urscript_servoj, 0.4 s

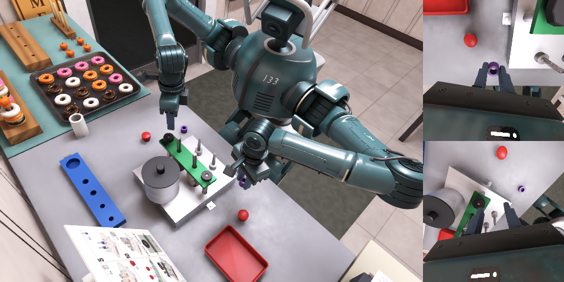R joints 135 22 -116 103 -50 78 -68, 392 -60 171, 0 0 -100, -70 -71 1, 44. L joints 125 56 -113 132 -72 82 -120, 324 199 90, 0 0 -100, -19 -98 0, 24. Torso joints 256. Base. Camera 716 426 771, -46 -45 -76, -76 64 8
servoj([2.3536, 0.3759, -2.0161, 1.8019, -0.8782, 1.3545, -1.1880]) # right
rq_move(154) # right
servoj([2.1745, 0.9747, -1.9747, 2.3053, -1.2485, 1.4359, -2.0918]) # left
rq_move(200) # left
set_torso([0.256])
set_base([0.000, 0.000, 0.0000])

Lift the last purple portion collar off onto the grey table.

servoj([2.3039, 0.2897, -2.0238, 1.6624, -0.8794, 1.3584, -1.1715]) # right
servoj([2.0627, 1.0494, -2.1016, 2.3926, -1.4682, 1.3322, -2.1375]) # left
rq_move(254) # left
